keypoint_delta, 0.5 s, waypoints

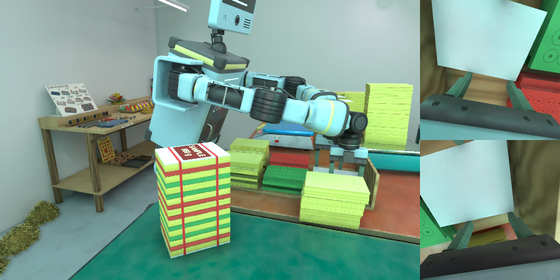R 465 396 848, -1 100 -5, 91 -1 -41, 76. L 472 397 998, 2 100 4, -91 0 41, 76. Base. Camera 464, 0 27 96, 100 2 0

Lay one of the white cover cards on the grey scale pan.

R506446604504500522494501487 L529445597504500514494501478 B500500500
